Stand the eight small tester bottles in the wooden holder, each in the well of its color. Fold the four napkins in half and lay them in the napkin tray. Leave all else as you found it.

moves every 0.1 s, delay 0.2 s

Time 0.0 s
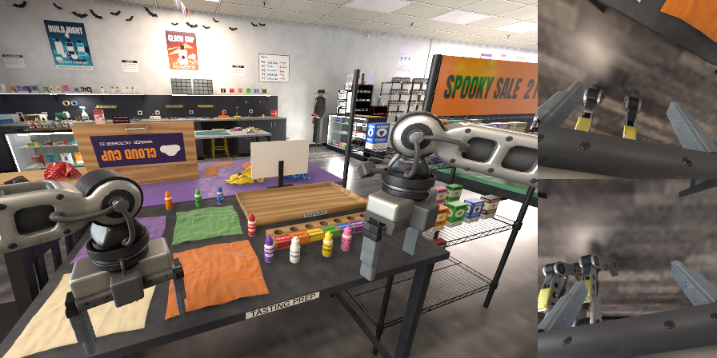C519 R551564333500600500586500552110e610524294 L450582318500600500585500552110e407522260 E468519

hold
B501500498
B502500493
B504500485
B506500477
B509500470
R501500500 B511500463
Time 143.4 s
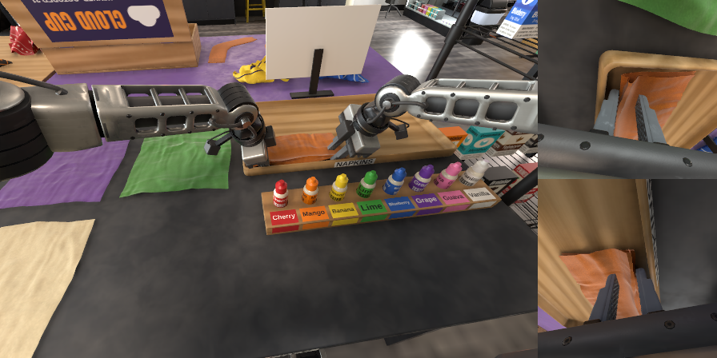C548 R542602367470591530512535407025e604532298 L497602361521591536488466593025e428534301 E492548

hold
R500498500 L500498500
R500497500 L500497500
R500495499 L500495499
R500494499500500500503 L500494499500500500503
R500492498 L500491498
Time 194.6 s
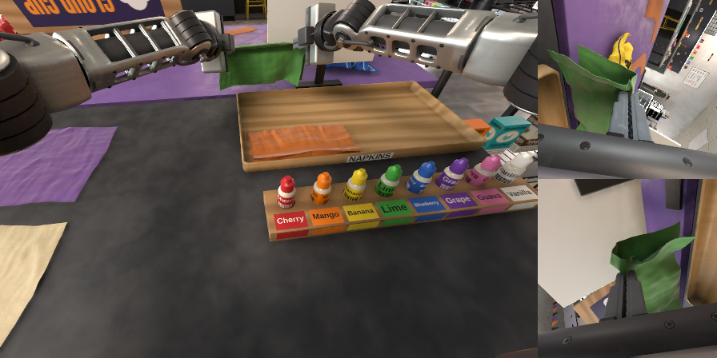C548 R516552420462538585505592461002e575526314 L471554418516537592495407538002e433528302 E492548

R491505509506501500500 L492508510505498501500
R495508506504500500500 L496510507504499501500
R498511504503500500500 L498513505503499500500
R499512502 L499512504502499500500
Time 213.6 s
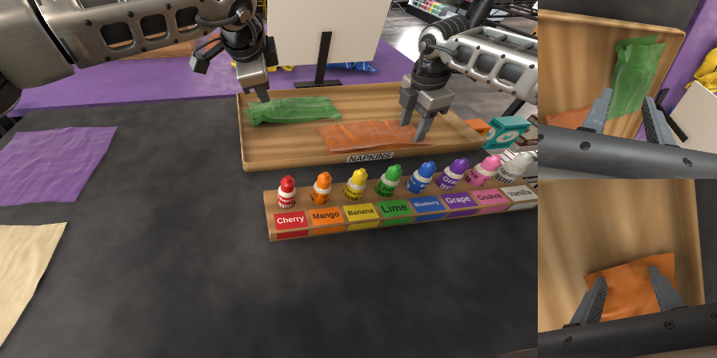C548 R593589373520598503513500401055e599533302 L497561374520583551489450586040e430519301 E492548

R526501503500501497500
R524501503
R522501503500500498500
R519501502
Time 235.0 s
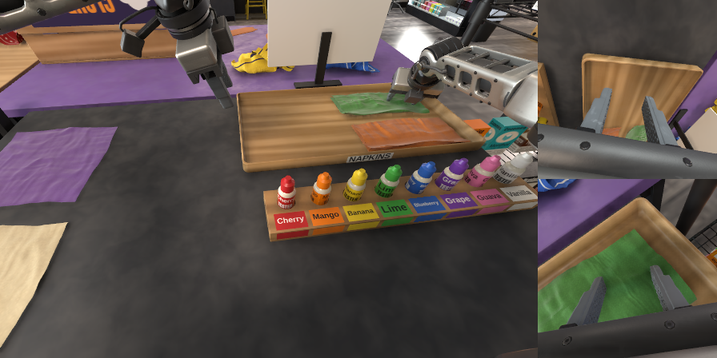C548 R600588412519577561595500470059e591537307 L480554354522593528488474596041e413515295 E492548

R502502501
hold
R500502500
hold
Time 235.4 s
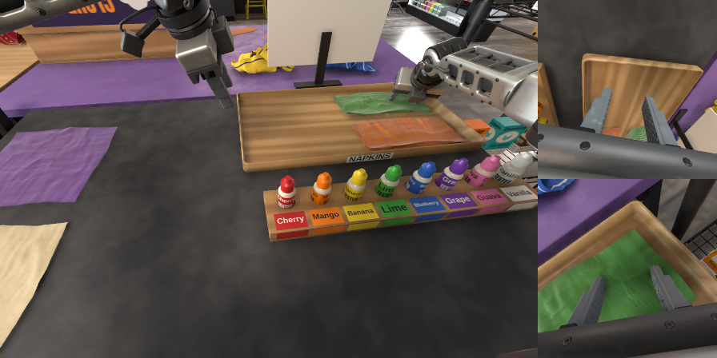C548 R601588412520576561595500470059e591537307 L480554354522593528488474596041e413515295 E492548

hold
R499498500 L497501500
R499494499 L494501500499500500503
R499487498 L489503500
R499481497 L484504499499500500504
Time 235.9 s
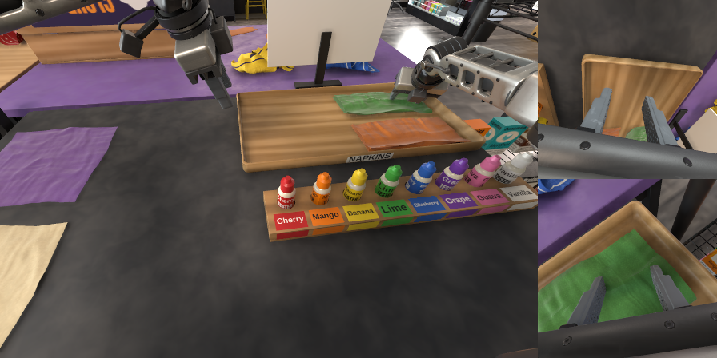C548 R601587412520577561595500470059e591537306 L479554354522593528488474596044e412515294 E492548

R496478495499501501500 L478505499498500500500
R490478493498503503500 L474506499497500501506
R482483488496507505500 L468507499497500501500e483501490
R475489484494510507500 L464509498496500501506
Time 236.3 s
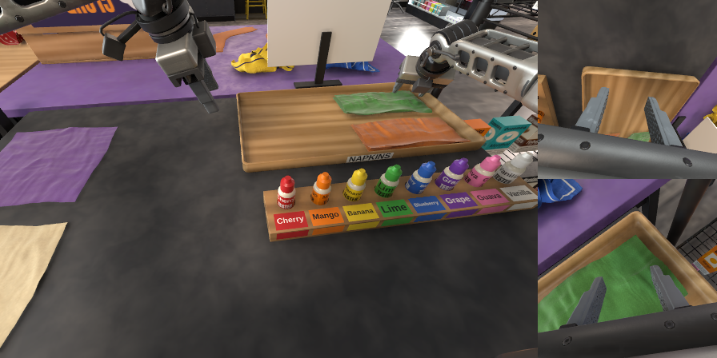C548 R599579410519578560595501468059e594533305 L470556354522594525488477597054e407517292 E492548

R470493483492512509500 L461509498496500500500
R469494482492513510500 L460510498496500501506
R468494482492513510500 L459510499496500501500
R469494481492512509500 L460509498496500501506
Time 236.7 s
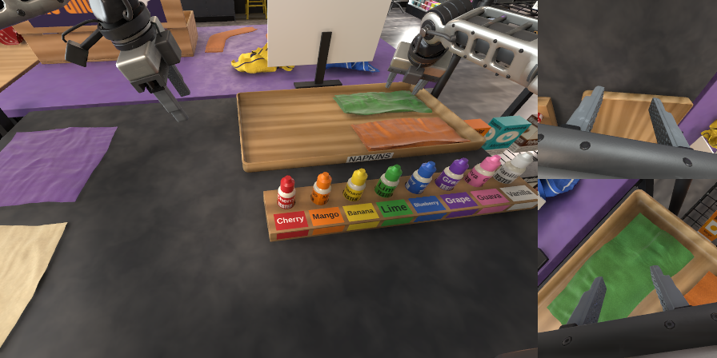C548 R587575403518586548587508452059e593529306 L454560353521596520488482598066e398519287 E492548

R468495482491512509500 L459509498496499501500
R468494482492512509500 L460509498497499501507
R468494482492512509500 L459510499497500501500
R469494481492512509500 L460510499496500501505
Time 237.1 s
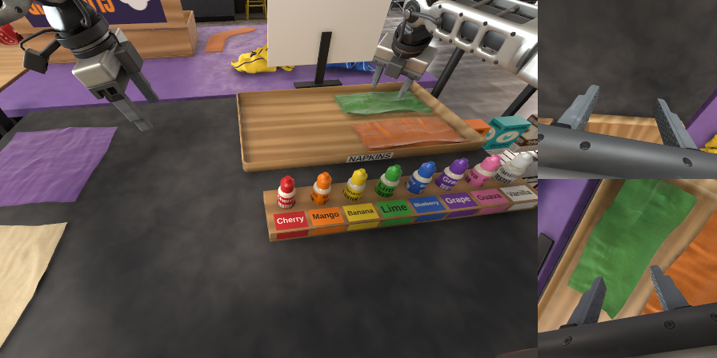C548 R572572394513593534574513434059e590527308 L435564352520597515487488598079e392521282 E492548

R468494481492513510500 L461509498496500501500
R468493482492513510497 L462509498496500501505
R469493482492512509500 L463508498497500501500
R469494483492511509500 L465508499497500501505
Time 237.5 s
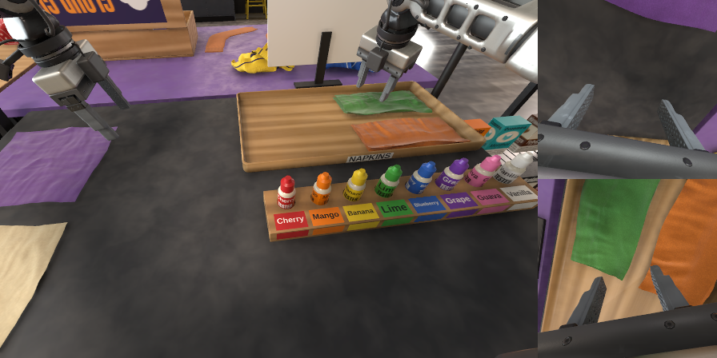C548 R560569387506597522560514421056e586525310 L420568352519598510488493599089e389524278 E492548

R471494484493511508500 L467508499497499501500
R473494485493511508500 L469508499497499501504
R474494486494510508500 L472509499497500501500
R475495486494509507500e495497502 L477510499
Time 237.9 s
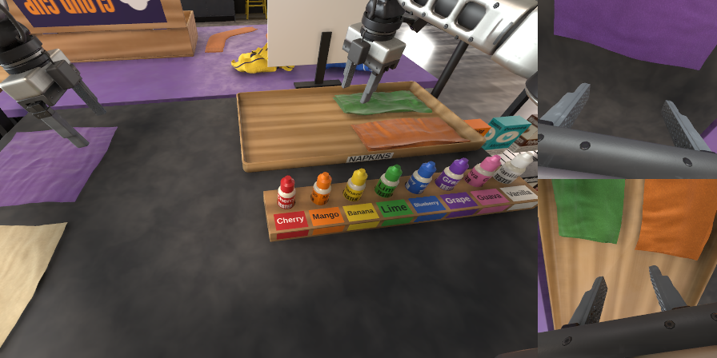C548 R547566379495599511542512410056e583525311 L404571351518598505487497599098e388525277 E492548

R477496487494509507500 L483512499498500500500
R478495488494508506500 L486514499
R480496489495507506500 L491515500
R482496490496507505500 L494517500500500501503
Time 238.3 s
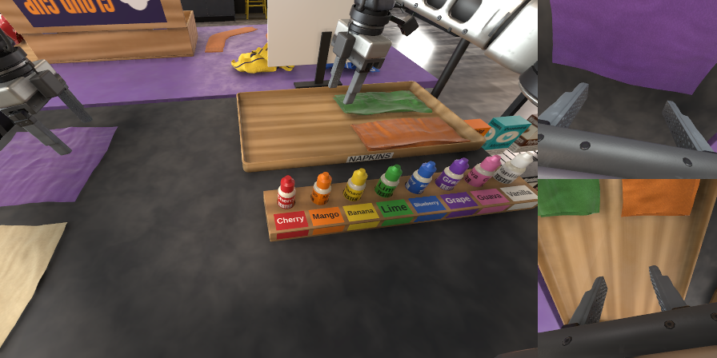C548 R538564375488599504531508405056e581524312 L398576351518598502487500599098e388527278 E492548

R484496491496507505500 L497517500
R484497492496506505500 L499516500
R486497493497505504500 L500515500
R488497494497504503500 L500514500
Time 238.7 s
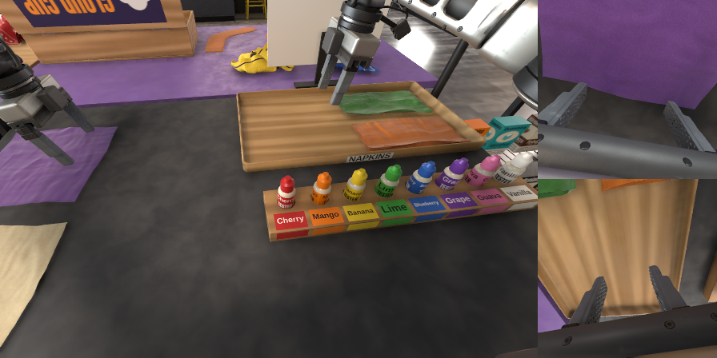C548 R530563371481598500521504402056e580525312 L396583351517599502487500599101e388530278 E492548

R490497495497504503500 L500512500
R491498495498503503500 L500510500
R493498496499503502500 L500508500
R494499497499502502500 L500507500
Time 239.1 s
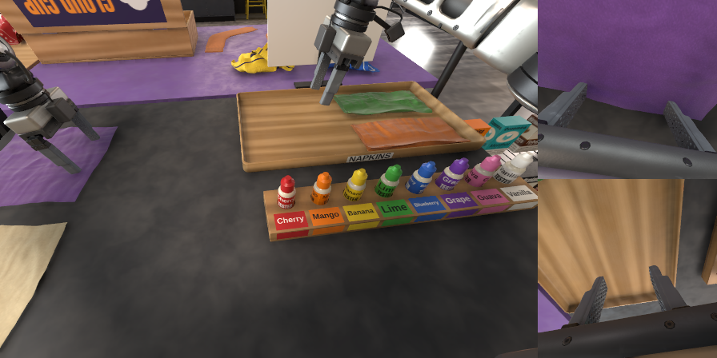C548 R526562368476597498516501401056e579525312 L396588351517599502487500599101e388532278 E492548

R495499498499501501500 L500505500
R497500499499501501500 L500503500
L500502500
R500500500 L500501500500500500497
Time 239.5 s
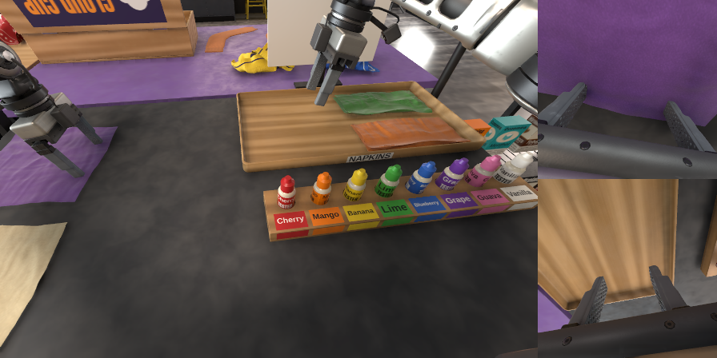C548 R524561367475597497513500401056e579525313 L396590351517599502487500599101e388533278 E492548

hold
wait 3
L501501501
L503501501500500500503
L505501501
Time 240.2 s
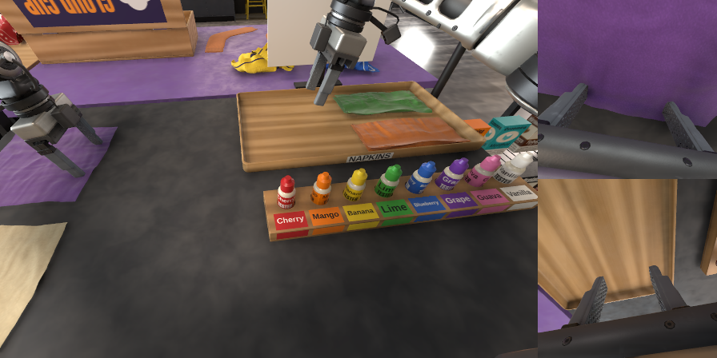C548 R524561367474597497513500401056e579525313 L396591351517599502487500599098e388533278 E492548

L508501501
L511501501500500499497
L513501501e501498501
L516501502e502497502
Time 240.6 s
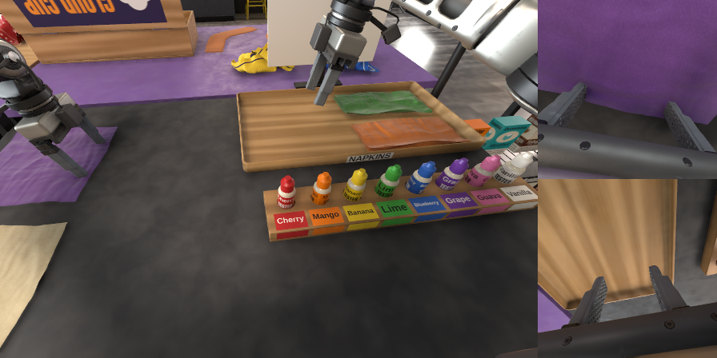C548 R524561367474597497513500401056e579525313 L399591351517599502487500599099e388533278 E492548

L518501502500500500500
L520501502
L522501502
L525501503500500500503
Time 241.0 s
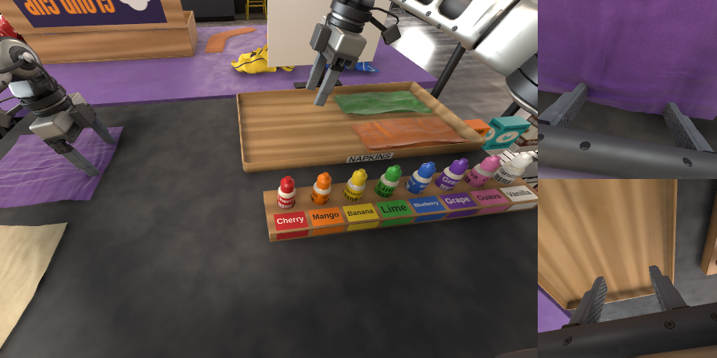C548 R524561367474597497513500401056e579525313 L406591352517599502487500599098e389532279 E492548

L526501503
L528501503
L529501503500500499497
L529501503
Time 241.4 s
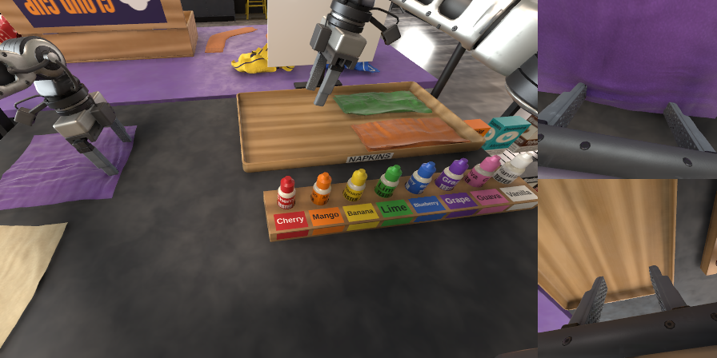C548 R524561367474597497513500401056e579525313 L416591353517599502487500599101e392532282 E492548

L529501502
L529501502
L529501503
L528501503500499500500
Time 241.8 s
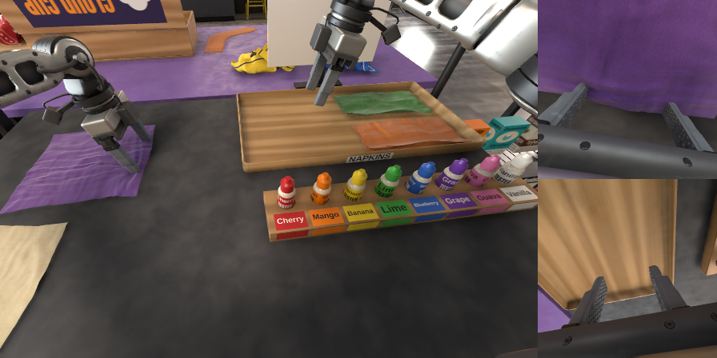C548 R524561367474597497513500401056e579525313 L430591354517599502487500599098e395533285 E492548

L528501503
L529501503500500500503
L529501503
L529501503
